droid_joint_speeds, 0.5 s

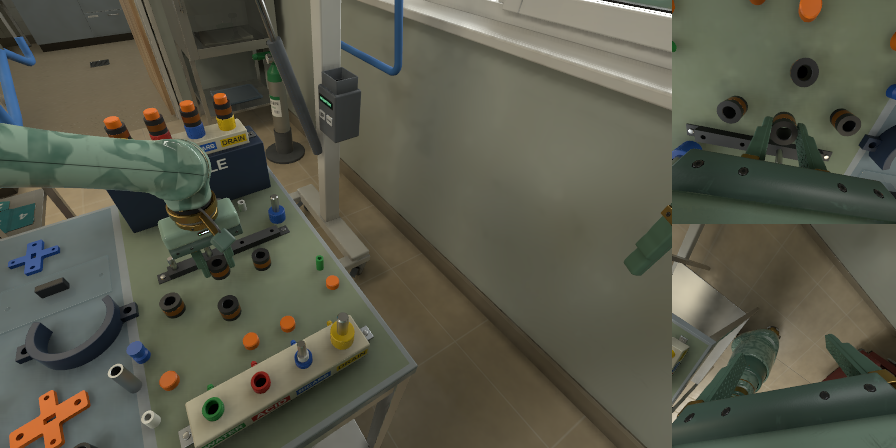R joints 98 74 -75 115 145 -131 90, 405 -369 1079, 0 0 -100, -1 -100 0, 110. L joints 108 43 -123 99 115 -75 109, 492 249 902, 1 0 -100, -58 82 -1, 32. Torso joints 326. Base. Head 5 45. Camera 152 7 1364, 70 6 -71, 9 -100 0

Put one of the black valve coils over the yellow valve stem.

[0.00, 0.00, 0.00, 0.00, 0.00, 0.00, 0.00, 0.00, 0.26, -0.23, 0.10, 0.34, 0.21, -0.18, 0.25, 0.80, 0.000, 0.000, 0.000, 0.000, 0.00, 0.00]
